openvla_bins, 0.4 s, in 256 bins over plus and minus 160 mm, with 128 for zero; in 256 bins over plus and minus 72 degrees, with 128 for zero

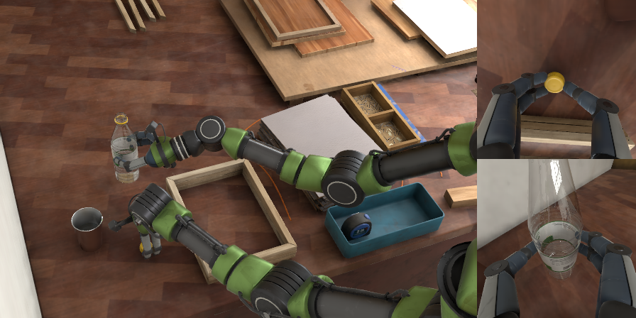R -283 -19 1673, -86 -2 50, 40 -65 65, 54, tips 0 -34 145, 12 36 146, -12 38 146. L -221 204 1601, -5 69 72, -41 -68 61, 21, tips 0 18 143, 12 -22 145, -12 -19 145. Camera 1344, 6 -69 -72

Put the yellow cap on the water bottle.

147 164 101 128 121 120 79 128 128 128 128 128 128 128 128 128 136 80 75 128 126 125 12 128 128 128 128 128 128 128 128 128
